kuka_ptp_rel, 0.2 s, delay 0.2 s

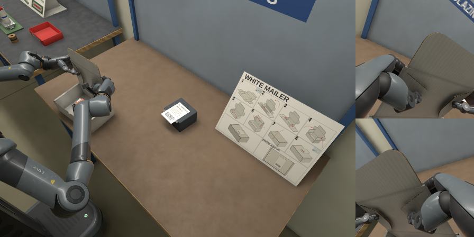R joints 8 55 -29 126 55 -26 73, 535 -76 1048, 2 92 -40, 100 -3 -2, 11, tips 17 36 121, 25 62 123, 6 65 123, -14 63 121. L joints 8 51 -34 125 35 -24 89, 537 51 1051, 9 -92 -37, -100 -10 0, 4, tips 17 -38 122, 25 -59 124, 6 -59 124, -14 -61 120. Torso joints 726. Base. Camera 118 -870 1811, 49 39 -78, 61 -79 0

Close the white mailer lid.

R: PTP_REL {A1 -0.92, A2 -2.13, A3 0.56, A4 0.28, A5 -3.51, A6 -1.44, A7 2.07}
R: GRIP(0.0)
R: SET_thumb({thumb_x 0.5, thumb_y 2.8, thumb_z -1.3})
R: SET_index({index_x -1.1, index_y -3.0, index_z -1.2})
R: SET_middle({middle_x 0.0, middle_y -1.2, middle_z 0.0})
R: SET_ring({ring_x 0.0, ring_y -1.4, ring_z -0.7})
L: GRIP(0.0)
L: SET_thumb({thumb_x 0.3, thumb_y -3.3, thumb_z -1.6})
L: SET_index({index_x 0.0, index_y 2.0, index_z 0.0})
L: SET_middle({middle_x 0.0, middle_y 1.2, middle_z -0.1})
